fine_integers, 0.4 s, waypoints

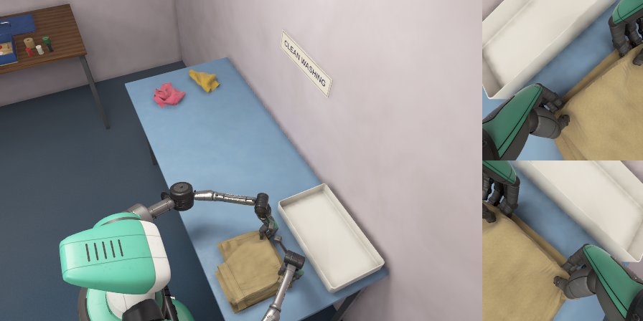R 604 -78 857, -47 5 -88, 87 18 -46, 1, tips 19 42 123, 16 59 126, 4 56 125, -13 51 122, -28 53 109. L 605 103 856, -48 -6 -88, -87 16 46, 2, tips 17 -44 121, 20 -63 126, 3 -60 126, -13 -55 122, -28 -56 109. Base. Camera 173 -539 2320, 28 57 -77, 91 -42 2
60436,-7761,85682,-17493,-20663,3897,80,1941,4150,12306,1580,5898,12608,425,5562,12479,-1289,5087,12181,-2760,5251,10950,60506,10251,85571,17637,-20432,-3843,203,1709,-4434,12150,1993,-6275,12564,297,-5999,12569,-1267,-5455,12197,-2752,-5556,10948,0,0,0

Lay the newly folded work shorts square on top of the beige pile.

61290,-7687,85036,-17507,-20654,3919,0,1986,7121,10740,1988,3636,11660,479,4753,12082,-1273,5004,12147,-2755,5382,10949,61086,10336,84852,17628,-20423,-3841,0,1956,-6873,10818,1976,-4187,11749,422,-5100,12114,-1255,-5449,12159,-2757,-5550,10949,3,-2,-1
